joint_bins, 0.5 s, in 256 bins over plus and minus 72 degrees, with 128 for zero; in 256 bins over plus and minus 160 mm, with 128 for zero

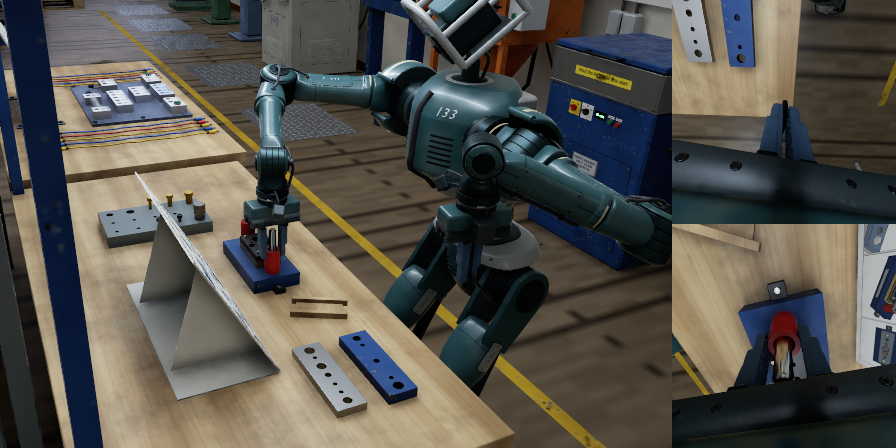R joints 96 22 -109 95 -85 73 -20, 455 -66 84, 0 0 -100, 100 2 0, 33. L joints 139 97 -116 127 -79 111 -65, 286 400 240, 0 -1 -100, -99 16 0, 5. Torso joints 379. Base. Camera 937 1211 809, -40 -81 -43, -90 43 4

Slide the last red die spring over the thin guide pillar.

128 128 128 128 128 128 128 108 128 128 128 128 128 128 128 0 128 128 128 128
